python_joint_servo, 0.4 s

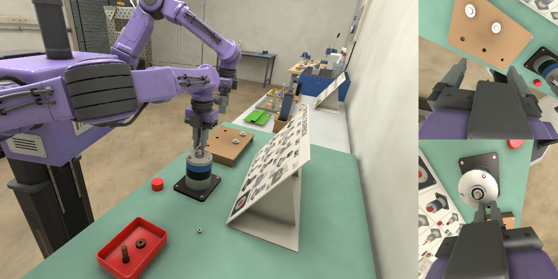R joints 107 8 79 89 77 98 -26, 446 63 141, 0 0 -100, -96 27 0, 15. L joints 160 20 3 103 -4 -70 28, 491 310 197, 0 0 -100, 0 -100 0, 94. Torso joints 740. Base. Camera 562 -557 488, -12 88 -46, 98 17 7
right.servo_j([1.876, 0.134, 1.374, 1.550, 1.350, 1.718, -0.460])
right.gripper.move(0.015)
left.servo_j([2.793, 0.344, 0.058, 1.791, -0.066, -1.223, 0.486])
left.gripper.move(0.094)
torso.move(0.740)
base.move(0.000, 0.000, 0.000)

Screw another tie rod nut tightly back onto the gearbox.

right.servo_j([1.911, 0.126, 1.335, 1.550, 1.410, 1.676, -1.485])
